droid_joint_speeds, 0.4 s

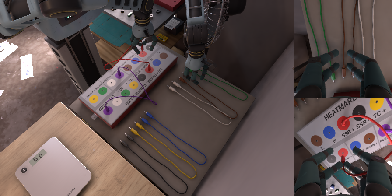R joints 121 -16 -117 93 -56 58 31, 314 122 104, -2 -3 -100, -50 -86 3, 44, tips 19 -30 131, 19 30 131, -19 8 126, -19 -8 126. L joints 89 36 -107 85 -99 63 -44, 566 172 36, 21 -3 -98, -12 -99 0, 18, tips 19 17 131, 19 -17 131, -19 -17 131, -19 17 131. Torso joints 732. Base. Camera 745 -327 751, -34 35 -87, 77 64 -4

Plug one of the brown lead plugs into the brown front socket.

[-0.03, 0.01, 0.01, 0.00, -0.04, 0.02, 0.02, 0.61, 0.000, 0.000, 0.000, 0.000, 0.000, 0.000, 0.000, 0.000, 0.000, 0.000, 0.000, 0.000, 0.00, 0.00, 0.00, 0.00, 0.00, 0.00, 0.00, 0.84, 0.000, 0.000, 0.000, 0.000, 0.000, 0.000, 0.000, 0.000, 0.000, 0.000, 0.000, 0.000, 0.000, 0.000, 0.000, 0.000]
